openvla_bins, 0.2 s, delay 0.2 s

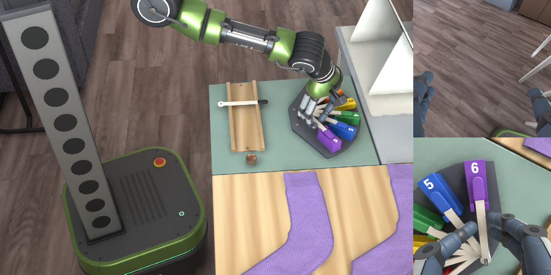R 281 -48 1347, -1 73 69, -88 32 -35, 13, tips 0 -15 145, 12 15 147, -12 15 146. L -185 -649 1765, 65 21 73, 51 59 -63, 126, tips 0 75 145, 12 -74 147, -12 -74 147. Base. Camera 1780, -7 -70 -71

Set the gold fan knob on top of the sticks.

100 139 117 128 132 127 37 128 127 128 128 128 128 128 128 128 128 128 128 128 128 128 255 128 128 128 128 128 128 128 128 128 128 128 128
